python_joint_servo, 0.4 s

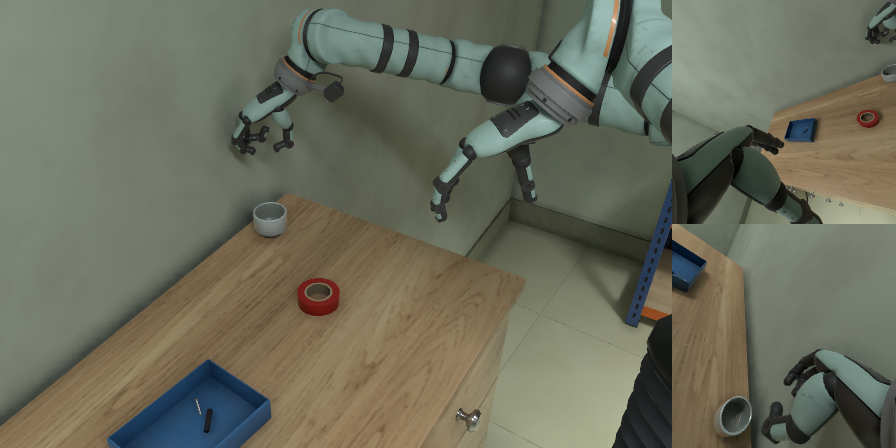R joints 69 64 -35 52 96 -82 21, 640 -483 149, 0 0 -100, 100 0 0, 15, tips 14 20 90, 14 59 91, 6 36 62. L joints 122 28 -71 85 119 -115 121, 460 -83 301, 0 0 -100, -100 0 0, 81, tips 13 10 103, 18 -89 104, 3 -90 105. Torso joints 287. Camera 744 478 719, -18 -79 -59, -98 22 0
right.servo_j([1.200, 1.122, -0.604, 0.905, 1.679, -1.436, 0.364])
right.gripper.move(0.015)
right.move_thumb(0.014, 0.020, 0.090)
right.move_index(0.014, 0.059, 0.091)
right.move_middle(0.006, 0.036, 0.062)
left.servo_j([2.128, 0.492, -1.238, 1.484, 2.085, -2.001, 2.109])
left.gripper.move(0.081)
left.move_thumb(0.013, 0.010, 0.103)
left.move_index(0.018, -0.089, 0.104)
left.move_middle(0.003, -0.090, 0.105)
torso.move(0.287)

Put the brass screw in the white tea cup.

right.servo_j([1.230, 1.124, -0.603, 0.893, 1.688, -1.470, 0.373])
